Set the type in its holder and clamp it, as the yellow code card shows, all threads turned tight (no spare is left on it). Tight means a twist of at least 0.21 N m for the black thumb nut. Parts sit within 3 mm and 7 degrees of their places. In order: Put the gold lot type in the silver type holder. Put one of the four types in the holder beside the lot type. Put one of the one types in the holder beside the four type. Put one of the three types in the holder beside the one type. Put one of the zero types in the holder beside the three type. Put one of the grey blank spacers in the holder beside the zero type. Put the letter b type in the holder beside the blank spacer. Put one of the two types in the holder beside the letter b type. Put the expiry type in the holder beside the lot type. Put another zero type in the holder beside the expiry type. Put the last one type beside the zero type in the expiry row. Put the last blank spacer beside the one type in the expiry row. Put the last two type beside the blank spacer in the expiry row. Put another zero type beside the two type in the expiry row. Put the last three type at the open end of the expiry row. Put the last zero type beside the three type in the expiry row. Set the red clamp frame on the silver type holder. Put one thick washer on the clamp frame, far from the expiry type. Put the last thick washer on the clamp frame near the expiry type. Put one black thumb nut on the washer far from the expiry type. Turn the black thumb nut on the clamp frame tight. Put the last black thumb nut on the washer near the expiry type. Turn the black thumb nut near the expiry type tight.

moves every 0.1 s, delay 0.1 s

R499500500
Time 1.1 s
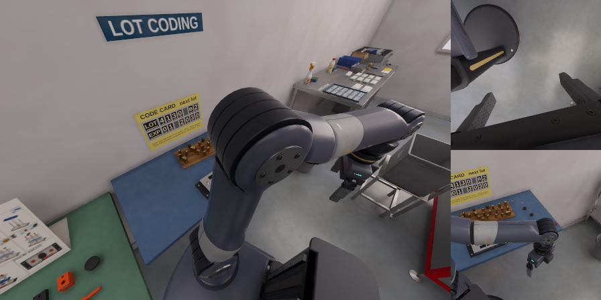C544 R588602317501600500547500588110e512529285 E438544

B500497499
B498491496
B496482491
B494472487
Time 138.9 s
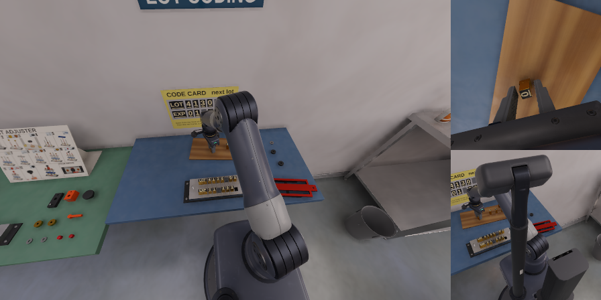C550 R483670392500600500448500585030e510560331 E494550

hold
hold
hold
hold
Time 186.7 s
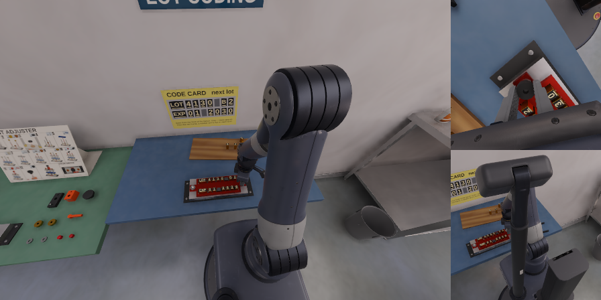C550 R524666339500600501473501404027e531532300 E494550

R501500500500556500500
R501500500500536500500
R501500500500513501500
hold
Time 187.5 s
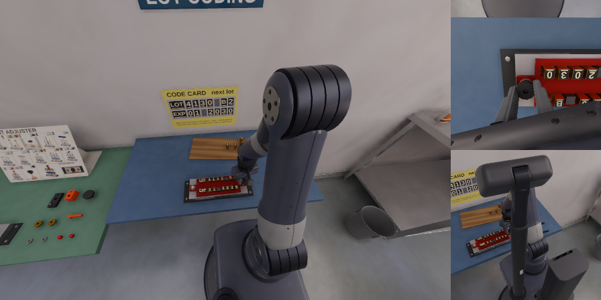C550 R524666339500600501408501460028e531532301 E494550

hold
R500500499500496500500
R500499499500477500500
R500499499500455500500
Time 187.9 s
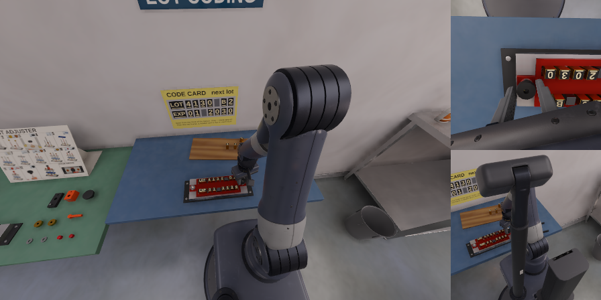C550 R524666339500600501409501459035e531532301 E494550

R500500499500445500500
R500500500500444500500
R500500500500443500500
R501499499500443500500
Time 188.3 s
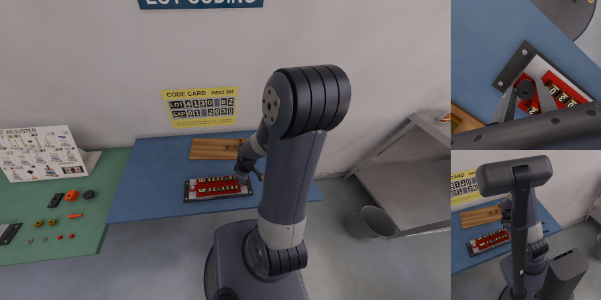C550 R524666338501600501462501407035e531532301 E494550

R501500499500443500500
R501500499500443500500
R500500500500444500500
R500499500500443500500
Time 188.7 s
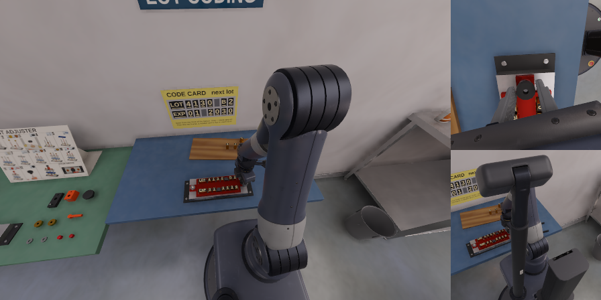C550 R524666338501600501544501410035e531532300 E494550

R501499500500444500500
R501500499500443500500
R501500499500444500500
R500500499500443500500
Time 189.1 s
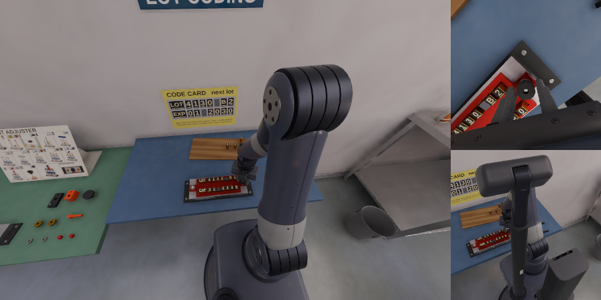C550 R524666338500600501593500464035e531532300 E494550

R501500500500443500500
R501500500500443500500
R501499500500443500500
R500499500500443500500
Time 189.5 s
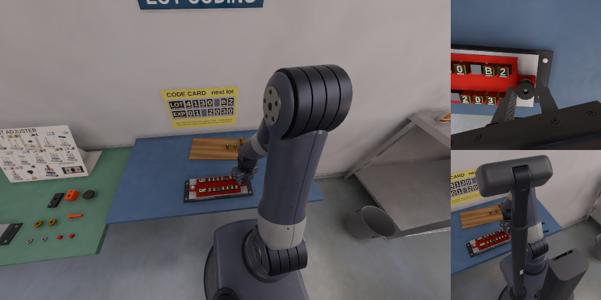C550 R524666338500600501584500555035e532532300 E494550

R500500500500444500500
R501500500500443500500
R501500500500443500500
R501500500501444500500
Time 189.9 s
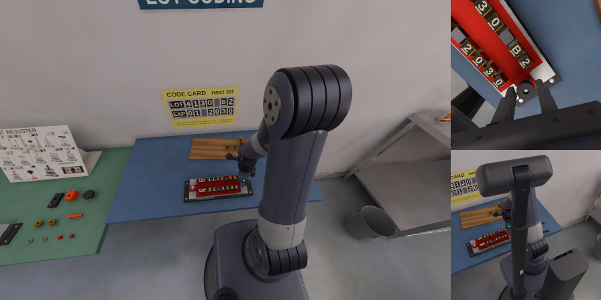C550 R524666338500600501524500597035e532532301 E494550

R500500499501443500500
R500499499500444500500
R500499500500443500500
R501500500500446500500
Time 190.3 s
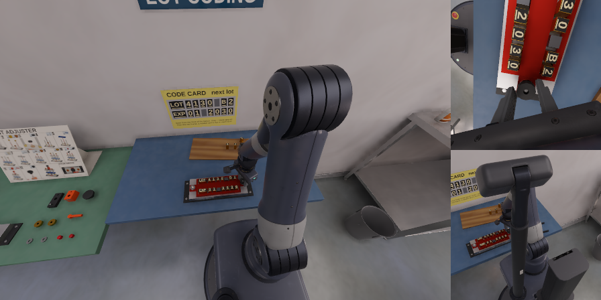C550 R524666338500600501435499576035e532532300 E494550

R501500500500467500500
R500500500500488500500
hold
hold
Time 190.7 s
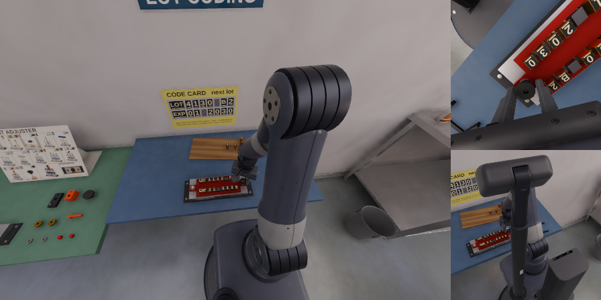C550 R524666339500600500406500534035e531532301 E494550

R501499500500500500465
hold
hold
hold
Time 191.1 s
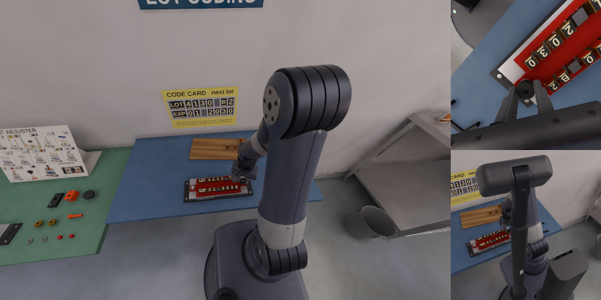C550 R524666339500600500406500534028e531532301 E494550

R500500499501504500500
R500500499501524500500
R501500499500545500500
R501500499500555500500
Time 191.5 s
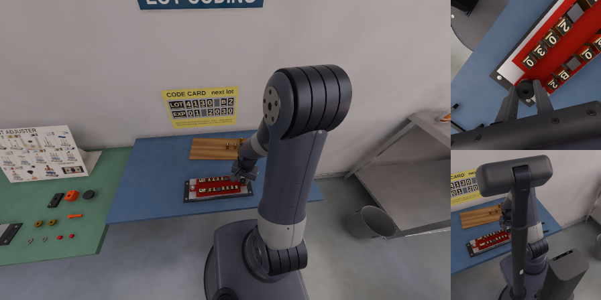C550 R524666339500600501412500547027e531532300 E494550

R500500499500557500500
R500500499500557501500
R500500499500557501500
R500500499499558500500
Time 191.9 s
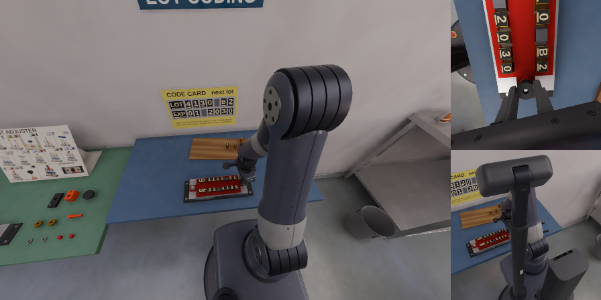C550 R524666338500600501475499597027e531532300 E494550

R500500499500558501500
R500500499500558501500
R500500499500557500500
R500500499500557500500
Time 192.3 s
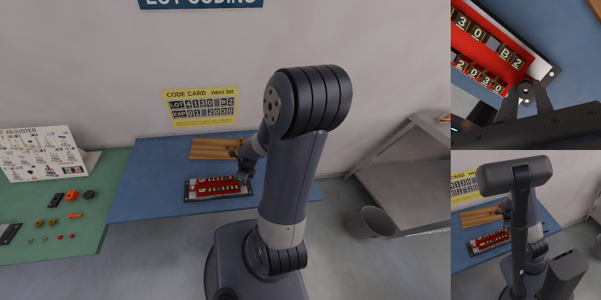C550 R524666338500600501557499582027e531532300 E494550

R500500500500557501500
R500500500500557501500
R500500500500557500500
R500500500500557500500
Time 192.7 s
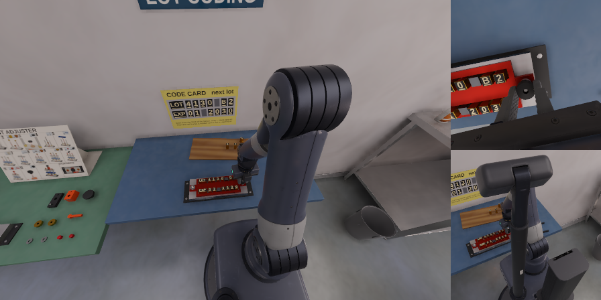C550 R524666338500600501598500521027e531532300 E494550

R500500500500557501500
R500500500500558501500
R500500500500556500500
R500500500500557500500
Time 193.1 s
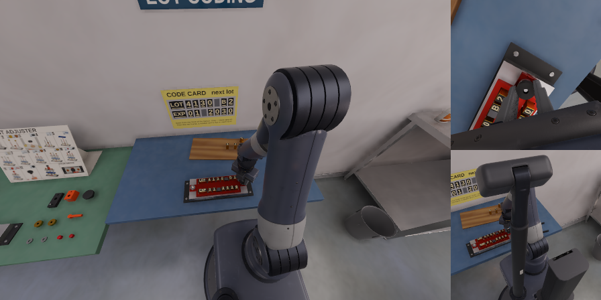C550 R524666338501600501580500440027e531532301 E494550

R500500500500557501500
R501500500500557500500
R501500500500558500500
R501500500501557500500
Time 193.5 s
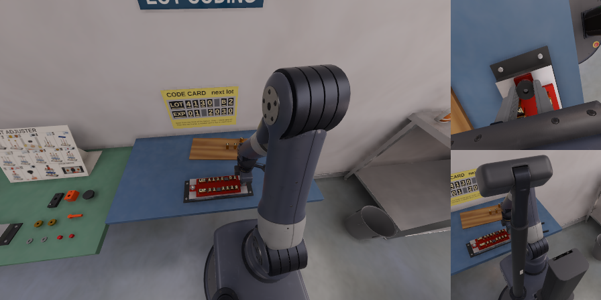C550 R524666338500600500497500400027e531532301 E494550

R501500500500556500500
R501500500500556500500
R501500500500553500500
R501500499500534500500
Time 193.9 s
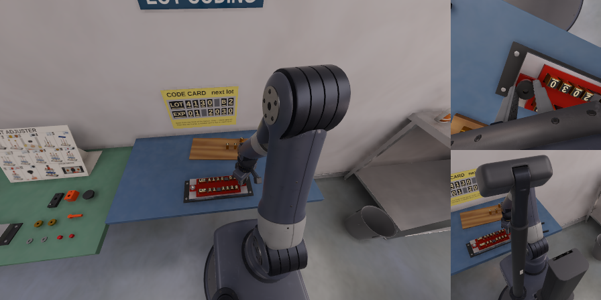C550 R524666339500600500423500436027e531532301 E494550

hold
hold
hold
R501500499500500500510
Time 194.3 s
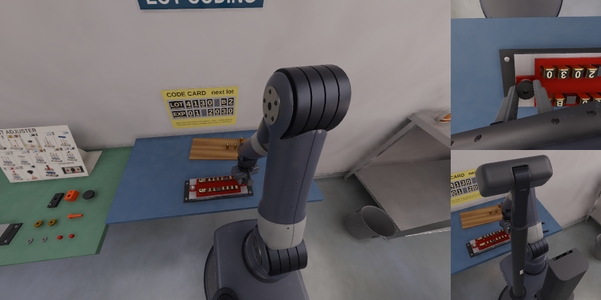C550 R524666339500600500408500462027e531532301 E494550

R501500499500500500508
hold
hold
R500499500500487500500
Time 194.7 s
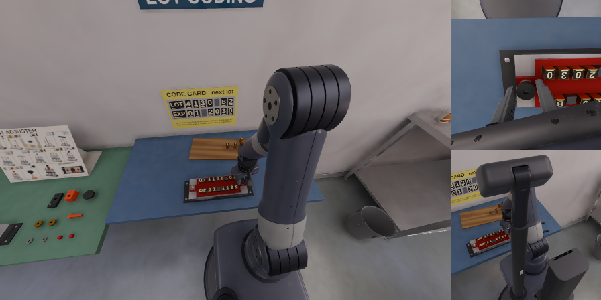C550 R524666338500600500408500462035e531532301 E494550

R500499500500465500500
R500500500501449500500
R500500500501443500500
R500500500500444500500
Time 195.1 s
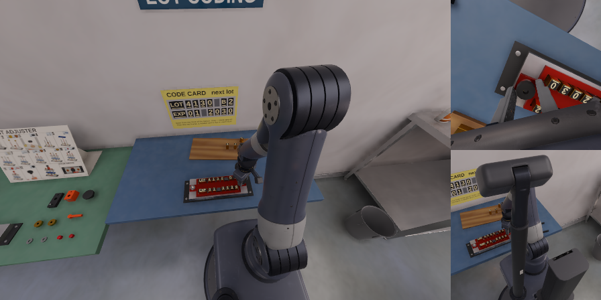C550 R524666338500600501434500425035e531532301 E494550

R501500500500444500500
R501500499500444500500
R501499499500443500500
R500499499500443500500
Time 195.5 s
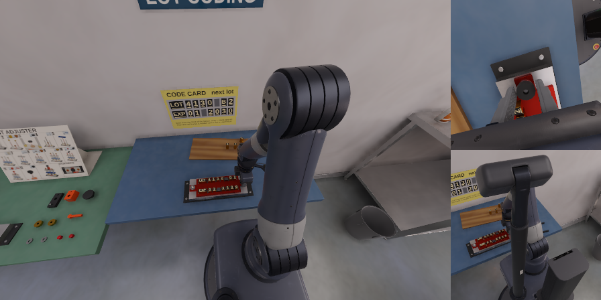C550 R524666338500600501522501402035e531532301 E494550

R500500500500443500500
R501500500500444500500
R501500500500443500500
R501499499501443500500
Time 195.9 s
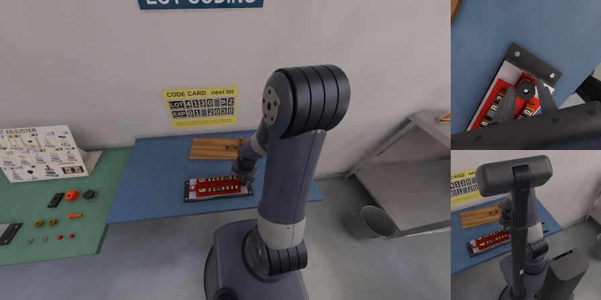C550 R524666338500600501588500452035e531532301 E494550

R501500499501443500500
R501500500500443500500
R500500500499444500500
R500499500500444500500
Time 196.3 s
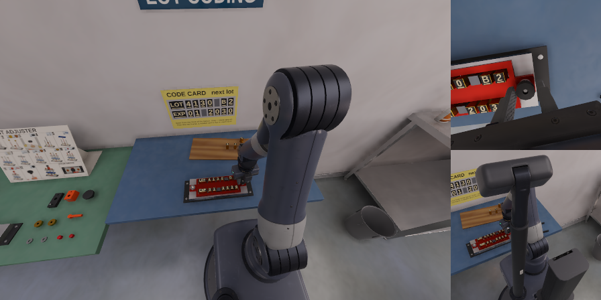C550 R524666338500600501597500525035e531532301 E494550

R501499500500443500500
R501500499500444500500
R501500500500444500500
R500500500501443500500
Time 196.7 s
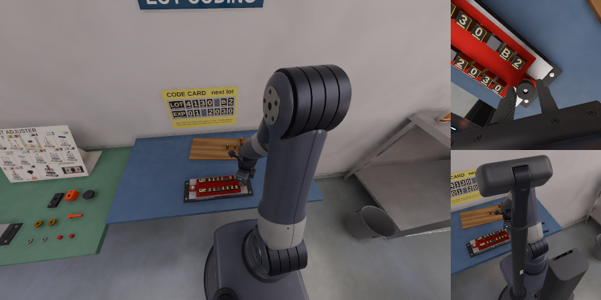C550 R524666338500600501537500593035e532532301 E494550

R500500500501443500500
R500500499500443500500
R501499500500443500500
R501499500500443500500
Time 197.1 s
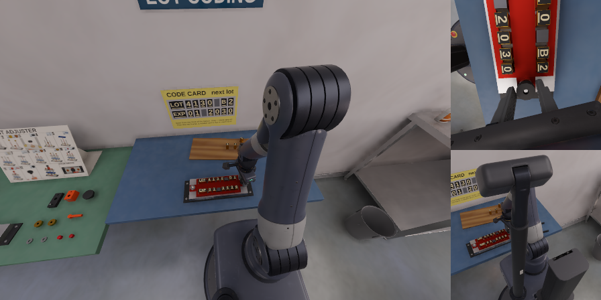C550 R524666338500600501454499589035e531532301 E494550

R500500500500443500500
R500500500500455500500
R501500500500478500500
hold
